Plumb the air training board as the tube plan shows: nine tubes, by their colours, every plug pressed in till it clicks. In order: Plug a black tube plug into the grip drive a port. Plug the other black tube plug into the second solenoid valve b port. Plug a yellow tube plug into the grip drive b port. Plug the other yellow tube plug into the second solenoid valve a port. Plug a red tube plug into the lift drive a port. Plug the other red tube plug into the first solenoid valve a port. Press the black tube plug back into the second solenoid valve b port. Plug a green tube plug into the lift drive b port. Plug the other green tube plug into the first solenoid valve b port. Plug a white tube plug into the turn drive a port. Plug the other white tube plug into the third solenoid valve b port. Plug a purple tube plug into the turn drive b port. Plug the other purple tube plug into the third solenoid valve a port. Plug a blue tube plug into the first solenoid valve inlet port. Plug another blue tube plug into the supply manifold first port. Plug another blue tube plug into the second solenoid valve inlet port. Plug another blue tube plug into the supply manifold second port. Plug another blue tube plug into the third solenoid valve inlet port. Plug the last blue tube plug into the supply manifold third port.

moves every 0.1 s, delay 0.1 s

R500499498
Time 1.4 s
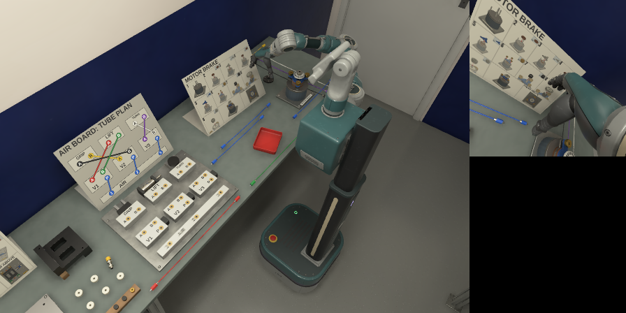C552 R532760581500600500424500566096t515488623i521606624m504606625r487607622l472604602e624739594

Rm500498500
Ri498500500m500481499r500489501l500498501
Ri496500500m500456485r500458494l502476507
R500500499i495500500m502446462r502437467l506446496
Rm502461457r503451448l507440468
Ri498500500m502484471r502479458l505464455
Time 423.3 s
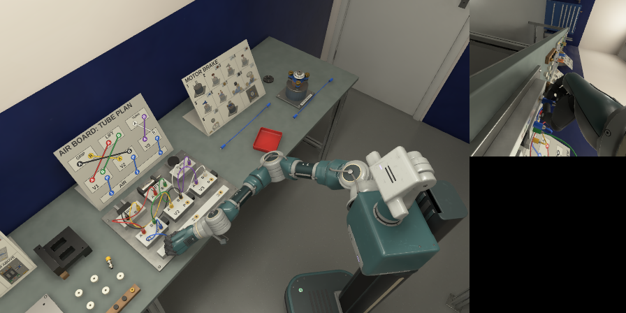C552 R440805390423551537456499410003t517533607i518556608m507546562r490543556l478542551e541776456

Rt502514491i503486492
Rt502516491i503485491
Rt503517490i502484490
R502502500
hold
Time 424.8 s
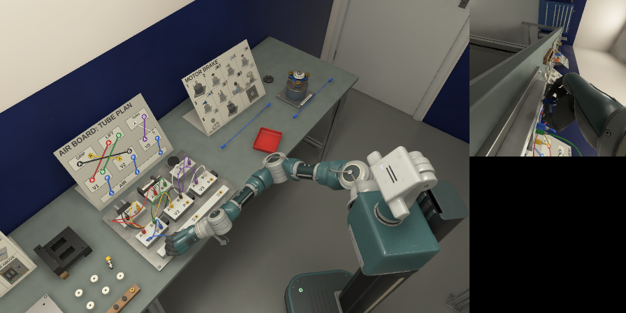C552 R440806390421551533457491410002t514534607i519556608m507546562r490543556l478542551e543779456

R502513501
R502512501500501499500
hold
R502504501e500498502
R502501501e499496503
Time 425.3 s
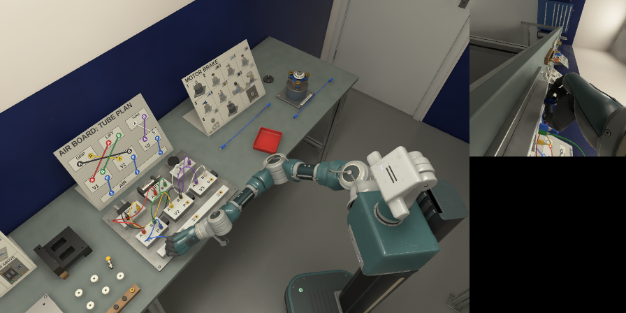C552 R440807390421551533456491411002t513534606i519557609m507546562r490543556l478542551e544780456

hold
R502501500
hold
hold
R501501500501500500500
hold
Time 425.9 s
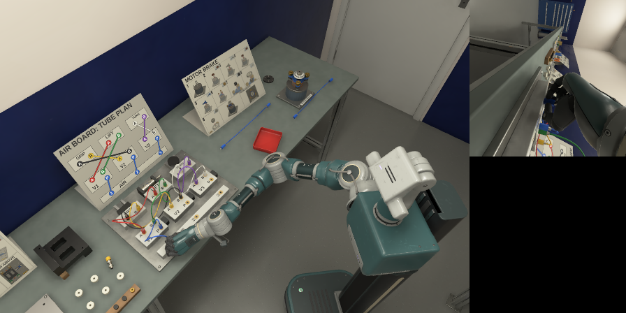C552 R440807390421551534456491411002t514534607i519557609m507546562r490543556l478542551e543779457

R501503501500500500500
R501505501499500501500
R501507501498500501500
R501509501498500501500
R501511501498500500500
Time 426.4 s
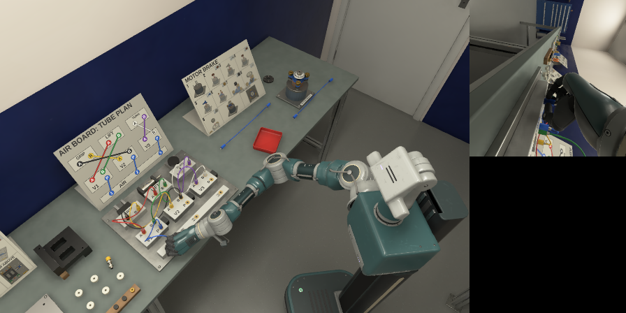C552 R440807390420551532457489411002t514535606i519557609m507546562r490543556l478542551e544780457

R501512502499501500500i504479486
R501513501
R501515501500500499500
hold
hold
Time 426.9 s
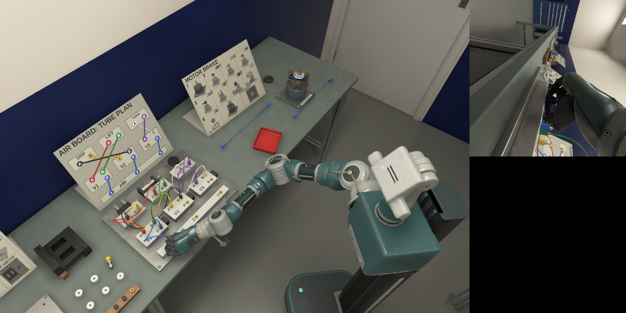C552 R440808390419550531457486411001t512535606i518557609m507546562r490543556l478542551e545782456

R501511502
R501508502
R501507501
hold
hold
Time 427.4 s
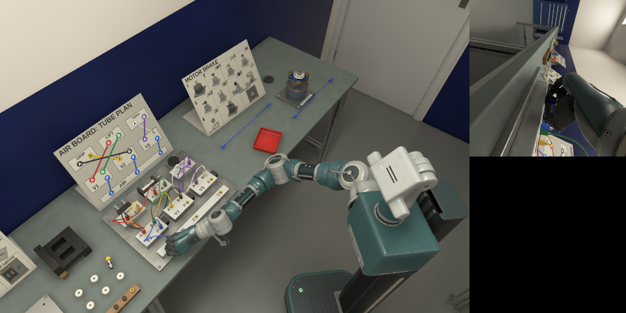C552 R440808390419551531457486411001t513535606i518557609m507546562r490543556l478542551e545781457

R501503500t504510495i502488494
R501500499t499500500i500499500
R501499499500500500500t500499500i500501500
Rt500498500i500502500
Rt500497500i500503500
Rt500497500i500503500
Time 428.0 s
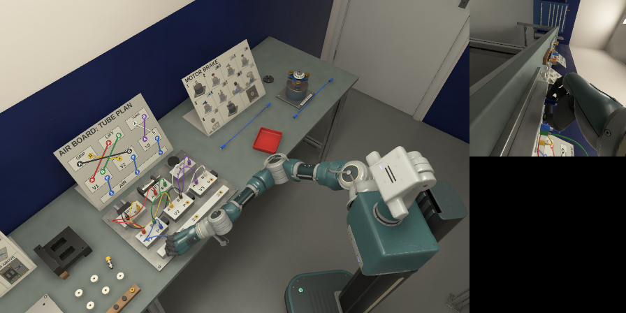C552 R440808390420551531457486411004t512533606i518558609m507546562r490543556l478542551e545781457

Rt502492500i499509499m500499504r500499504l500499503
R504498499t503491501i499510499m500499506
R514493495t504495500i499507499m500500506r500497504l501498506
R524484490t503499500m500500506r500499505l500499503
R526465489i500500499m500499505r500499505l500500503
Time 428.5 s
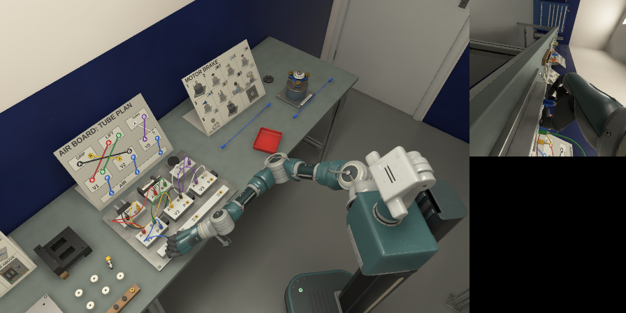C552 R443806389420551531457486411018t516524607i517569608m507545569r490540561l478540556e546781458

R521447491m500499504r500500504l500500502
R516435493
R514431495500501500500m499500502l501500501e485470506
R514430502497502499500r500500501l501500501e487469508
R515433511494505498500e492471510
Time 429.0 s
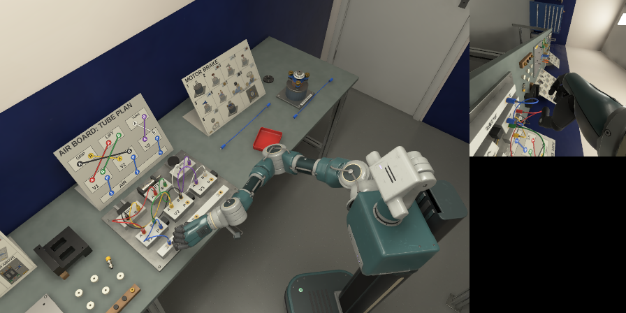C552 R453777386420551531456486411017t517524607i517569607m506544574r490540566l479540558e542772462

R518442528489509496500l500499501e503476518
R519452542484513495500e514479526
R519467556479516494500
R519478563477518493500
R519485566476519492500
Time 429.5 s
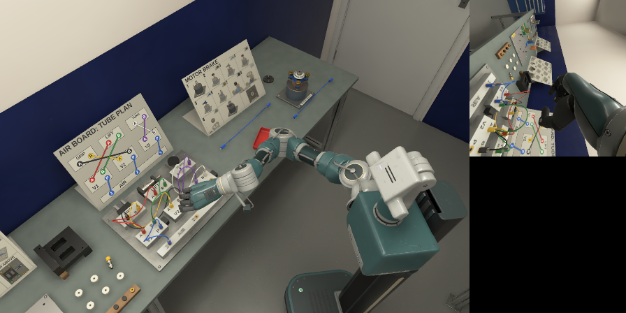C552 R462753406431566531438468428017t517524607i517569608m506544575r490540566l478539560e546760473

R518487567476519492500
R518487567476519493500
R518487568476519493500
R518487568476519492500
R518488568476519492500
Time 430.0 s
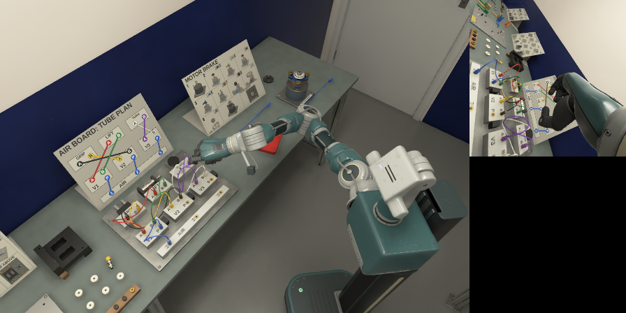C552 R472747441450585517415456471017t517524607i517569608m506544575r490540566l478539560e571748491

R518487568477519493500e559441514
R519487568477519493500
R519487569476519493500
R519489569476519493500
R519491569476519493500
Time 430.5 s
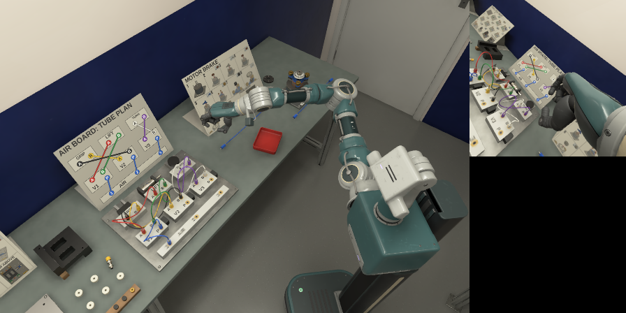C552 R482742476465593493408466519017t517524607i517569608m506544575r490540566l478539560e599722497

R520496568476519492500
R519510565477518492500
R517526560479516493500
R513544545484512495500
R509558530490509497500
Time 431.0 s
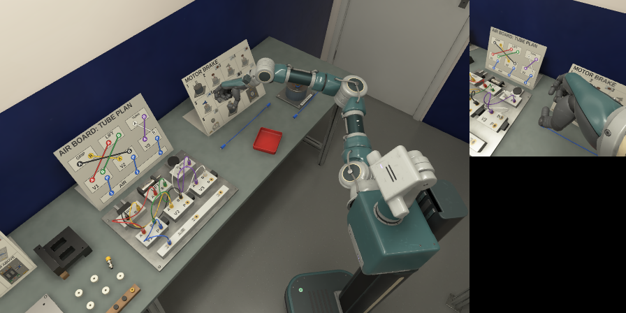C552 R491747509470588465417494556017t517524607i517569608m506544575r490540566l478539560e607717496

R505566515495505498500
R503569505
R501570499
R501569498
R501567499
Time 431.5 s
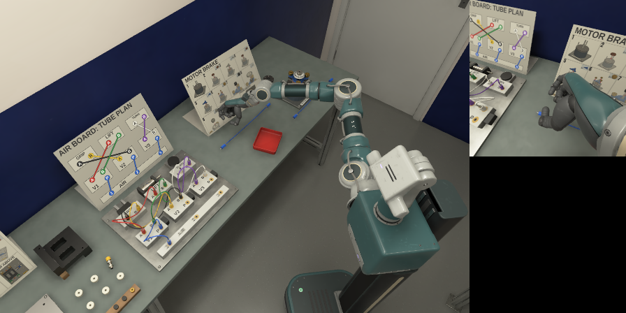C552 R493782515470586460421500561017t517524607i517569608m506544575r490540566l478539560e606721497

R501562499
R500550499
R500536499
R501518498
R501505498
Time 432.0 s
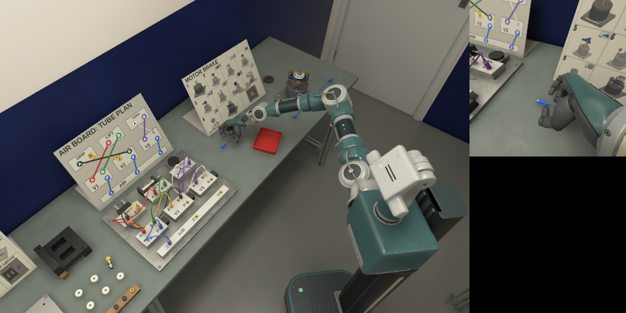C552 R493809515470586460421500561017t517524607i517569608m506544575r490540566l478539560e598730498

hold
hold
hold
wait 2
R500498497
hold
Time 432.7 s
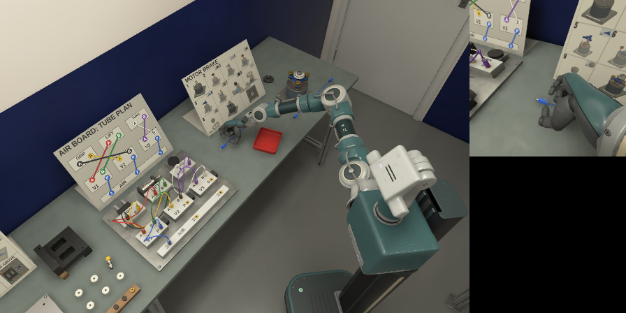C552 R493809515470587460421500561017t517524607i517569608m506544575r490540566l478539560e597730498

hold
hold
R493508498
R487518497
R487524496
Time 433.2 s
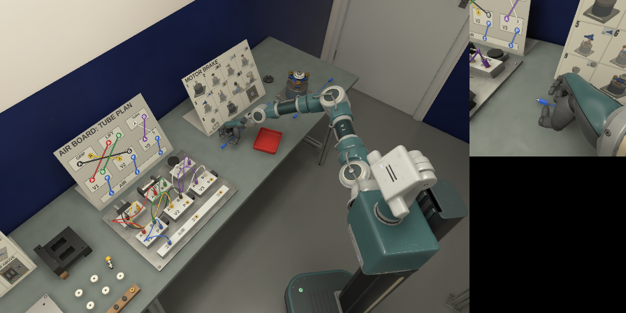C552 R491812515470586460421500561017t517524607i517569608m506544575r490540566l478539560e596731498

R493522498501501500500
R498516498
R501511498
R501505498
hold
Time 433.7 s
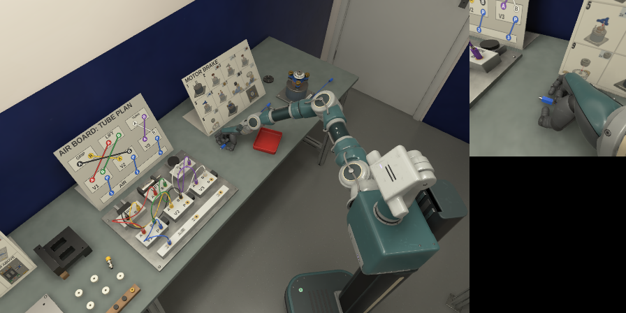C552 R488821514469587461421500562017t518524606i517569608m506544575r490540566l478539560e590736497

Rt499500500
hold
hold
Rt499504501i500497501
Rt499505501i500495501
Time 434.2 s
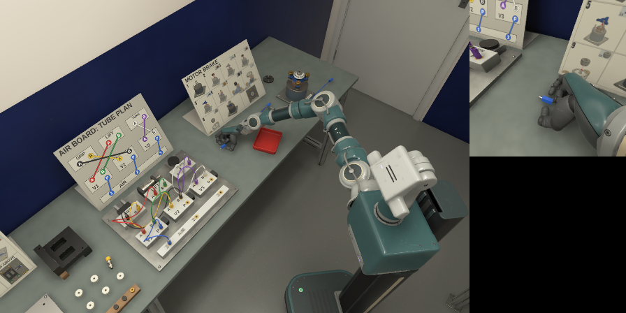C552 R488821515469587461421500562017t518525606i517569607m506544574r490540566l478539560e589737497

Ri500495500
Rt499503500i500495500
Ri501495500
Rt499502500i501495500
Rt499503500i500495500
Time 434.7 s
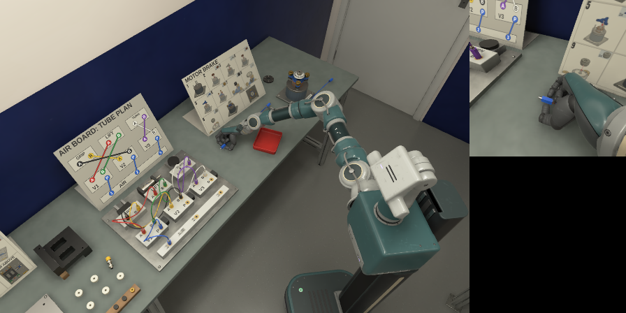C552 R488821515469587461421500562008t518530606i518562608m506543574r490540566l478539560e589737497

Rt499504500i500495500
Ri500495500
Rt499500500i500499500
Rt500507497i501493496m500500498r500500498l501501498
Rt501513494i503488493m501500497r500500497
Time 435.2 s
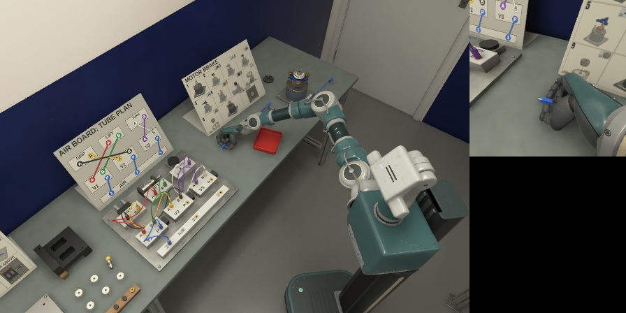C552 R488821515469587461421499562004t518532606i518558608m506543574r490540566l478539559e589737497

Rt501516492i503485491m501500497r500500497l501500497
Rm500500497r500500497l500500498
Ri498486492m500500497r500500497l500500498
R501500498m500500497r500500497l500500498
R501498498m500500497r500500497l501501498
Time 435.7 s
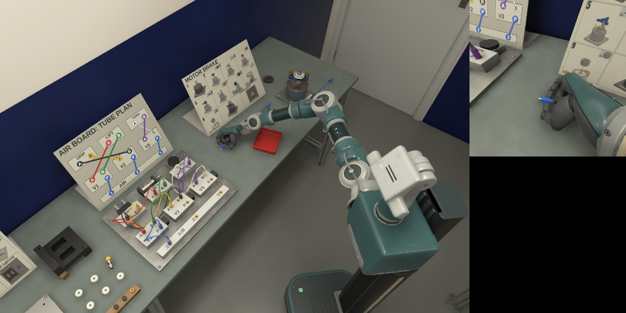C552 R488821515469587461421499562001t518534606i519557607m506544569r490540561l479540556e589737497

R501495497
R501492497m500500497r500501497l500501498
R501489498t501512493i502488493m500500497l500500498
R501486498t501507497i502493496m500500497r500501498l500500498
R501484497t500506497m500501498l500501498
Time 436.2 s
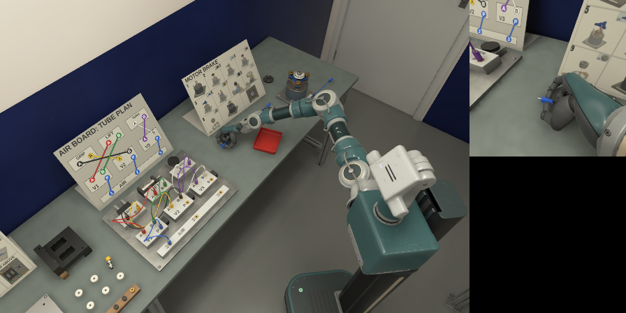C552 R488818515469587461421500562001t518534606i523556608m506544564r490541558l479541552e590736497

R501480497i497494496r499501499
R501472497t501506496m500501499r499501499
R502463497t501506497r500501499
R503453496500499500500
R504447495503497501500r500501500
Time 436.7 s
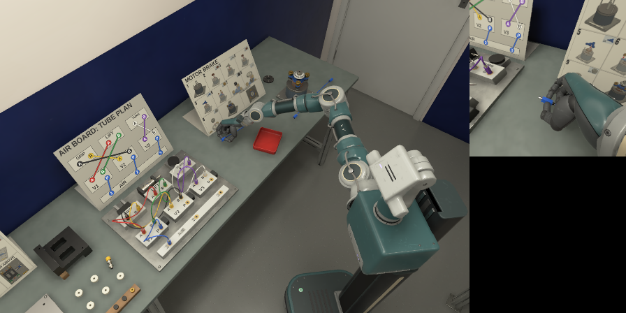C552 R488804514469587461421500562001t518534606i519557608m506545563r490542556l478542551e595731497

R504449494508493502500
R504457494511489503500t501508496i502492495
R504465494513487503500t501506497i501493496
R503471494514486503500
R504474495514486503500
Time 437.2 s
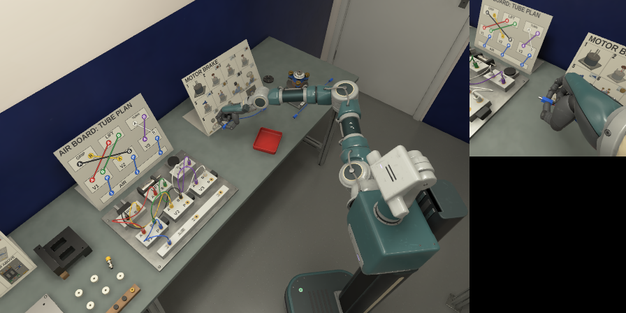C552 R490782512471591472413487547001t518534606i518557608m506545562r490543556l478542551e604724497

R503474495514487503500
R504473495514487503500
R504474494515486503500
R504474494514486504500
R504474495514487504500
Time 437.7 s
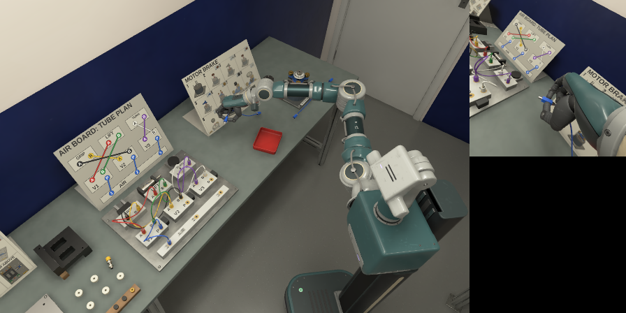C552 R491769511471595489405473518001t518534606i518557608m506545562r490543556l478542551e609723497

R504474495514487503500
R504475495514487503500
R504475495514487503500
R504475495515487503500
R504474494515486503500
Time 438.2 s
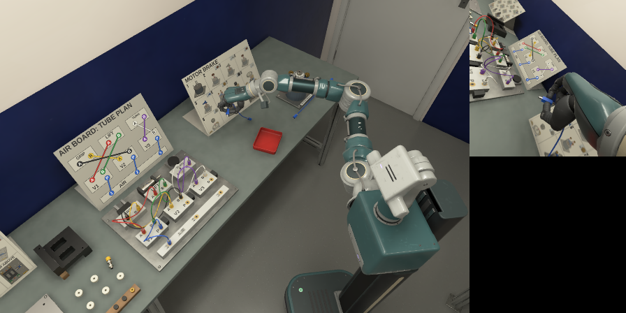C552 R493756510466594506407467488001t518534606i518557608m506545562r490543556l478542551e612723496

R504475494514486503500
R504475495514487504500
R504475493514487504500
R505475489514487503500
R504477481514487503500
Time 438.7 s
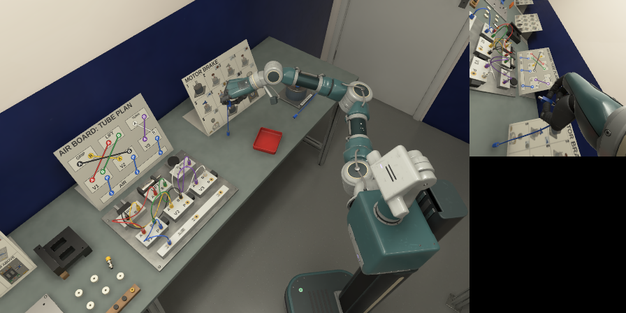C552 R494743508456588521415468457001t518534606i518557608m506545562r490543556l478542551e614725496

R503479470514487503500
R502482459513487503500
R501486449511489502500
R500491443509492502500e496502501
R500496441507494501500
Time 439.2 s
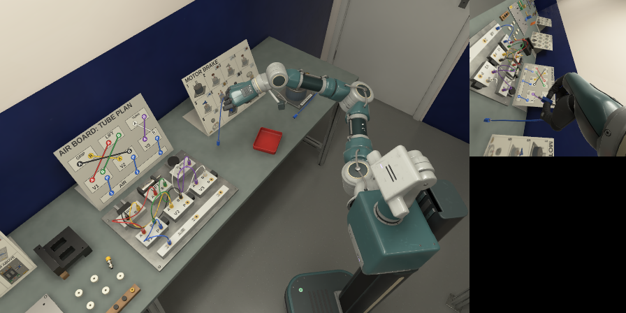C552 R495734489447580530428477434001t518534606i518557608m506545562r490543556l478542551e614725496

R499498441505495501500
R499500441504495501500
R499500441504495501500
R499500441504496501500
R499500441504496501500
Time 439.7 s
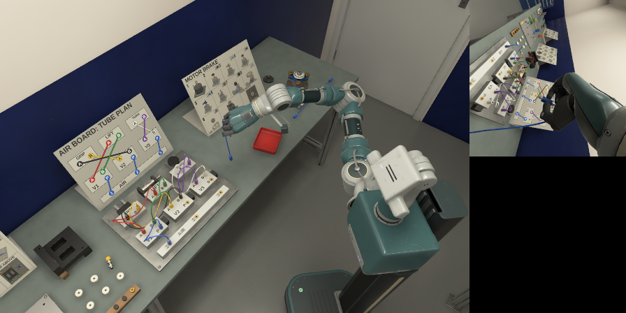C552 R494733459443576532435482426001t518534606i518557608m506545562r490543556l478542551e607726497

R499500441504496501500
R499500441504496501500
R499500440504496501500
R499500440504496501500t500505498
R500500441504496501500
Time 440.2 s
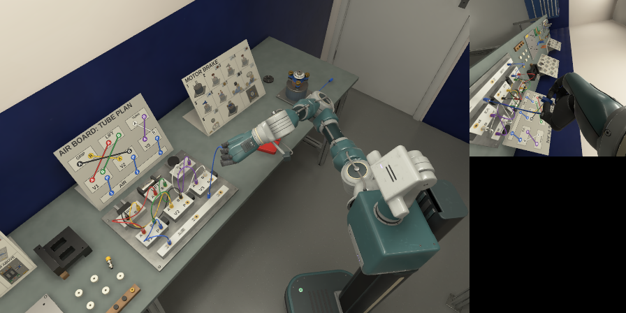C552 R493734429439572533440487421001t518534606i518557608m506545562r490543556l478542551e580735495

R501500441504496501500e437510468
R501499441505496501500e440503463
R501499441505496501500
R500500441504496501500
R500500441504496501500
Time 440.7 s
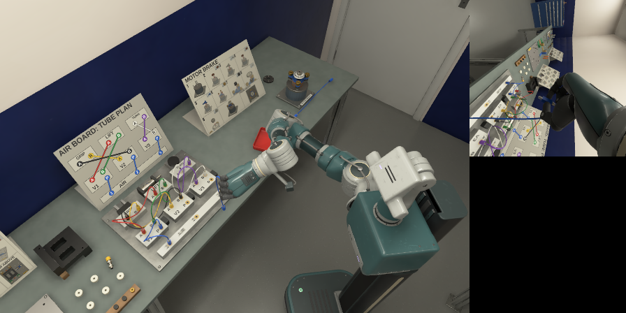C552 R493734399436568535446492416002t518534606i518557608m506545562r490543556l478542551e545740477

R500500441505495501500
R500500442505496501500
R501500443504496501500
R501500447504496501500
R501500456503497501500
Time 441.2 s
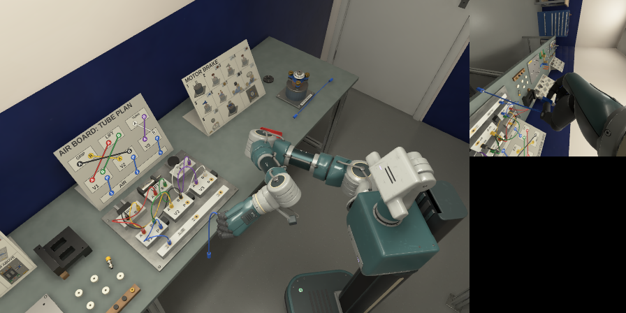C552 R492734370432565535453498412002t518534606i518557608m506545562r490543556l478542551e525737449

R501499468502497501500
R501499484501498501500
hold
hold
hold
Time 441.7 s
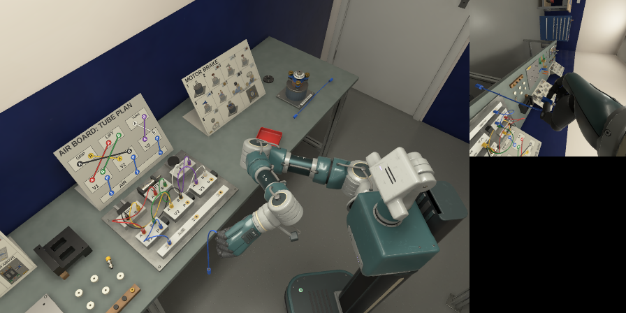C552 R491734359431563535455500411002t518534606i518557608m506545562r490543556l478542551e520734437

R502500498
hold
hold
hold
hold
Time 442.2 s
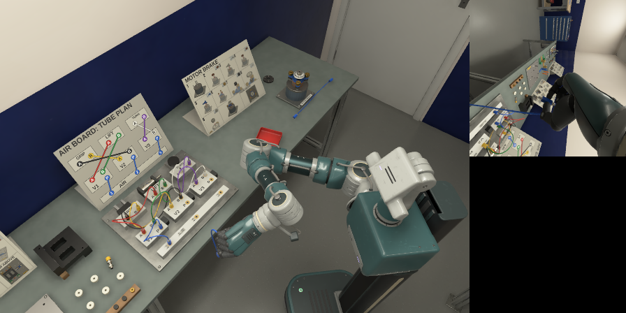C552 R492734359430563535456500410002t518534606i518557608m506545562r490543556l478542551e520734437

hold
hold
hold
R501499499
hold
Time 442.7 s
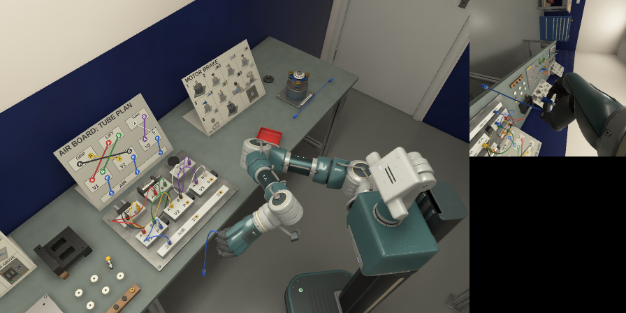C552 R492734359430563535456500410002t518534606i518557608m506545562r490543556l478542551e520734437

hold
hold
hold
hold
hold
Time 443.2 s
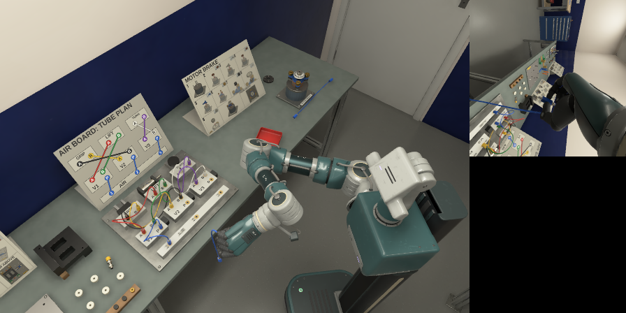C552 R491734359430563535456500410002t518534606i518557608m506545562r490543556l478542551e520734437

B498498500
B491491500
B480480501
B468470502
B461463502
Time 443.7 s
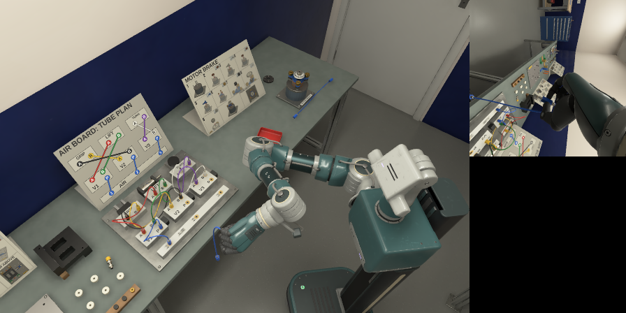C552 R495734363431563535456501410002t518534606i518557608m506545562r490543556l478542551e523734441

B459461501
B462463501
B468470501
B479480501
B491492501
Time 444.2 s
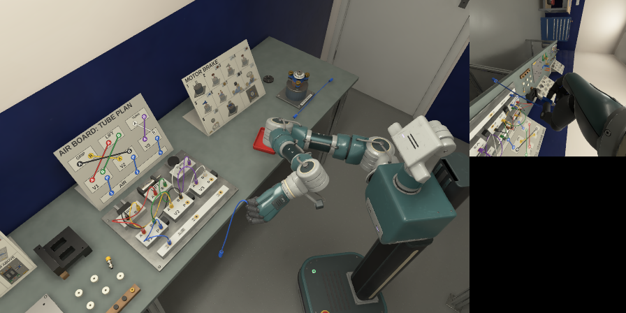C552 R513733385430563534456500410002t518534606i518557608m506545562r490543556l478542551e540734461

hold
hold
Rt499505497i502492495
hold
hold
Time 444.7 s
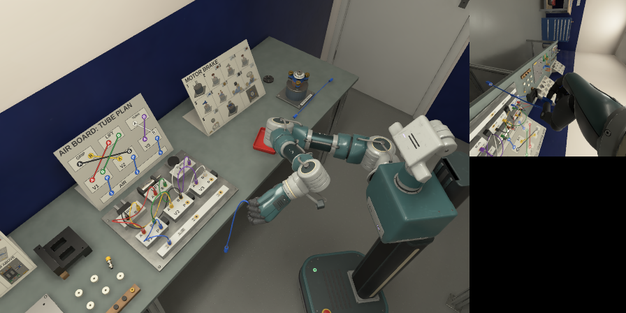C552 R513734384430563534456500410002t518534606i519557608m506545562r490543556l478542551e541734462

hold
hold
hold
hold
hold
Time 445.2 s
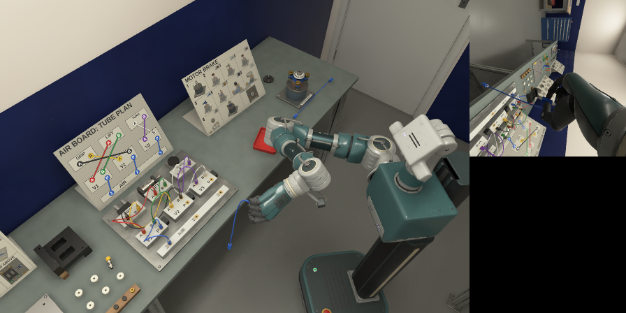C552 R514734385430563534456500410002t518534606i519557608m506545562r490543556l478542551e541734463

hold
hold
hold
hold
hold
